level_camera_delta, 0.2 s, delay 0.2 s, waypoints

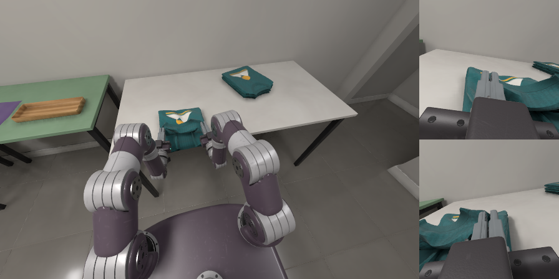R -34 597 566, -36 -17 92, 93 0 36, 6. L -249 596 520, -7 -17 98, 100 0 8, 3. Base. Camera 1500, 0 79 61, 100 0 0

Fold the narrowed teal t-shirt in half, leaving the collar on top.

R508528467517499507496 L508528467518501501499 B500500500
